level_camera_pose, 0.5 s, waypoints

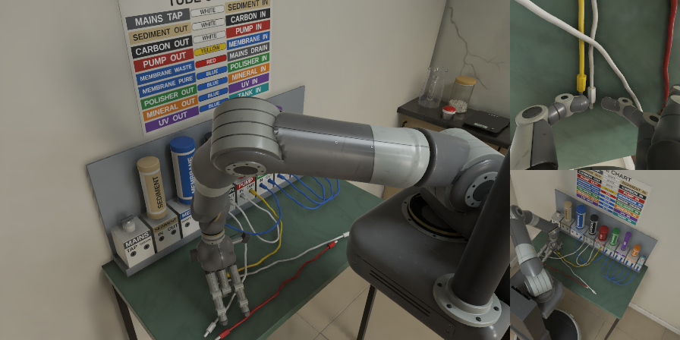R -105 846 697, 2 100 -6, 42 -7 -91, 19, tips 0 -22 157, 30 125 157, 0 20 160, -30 125 157. Base. Camera 1715, 0 55 84, 100 0 0
R474711424502600494542493409019t500500500i500500500m500500500r500500500 B500500500

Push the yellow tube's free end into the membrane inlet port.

R478712417504600494556493418020t500499502m500500499
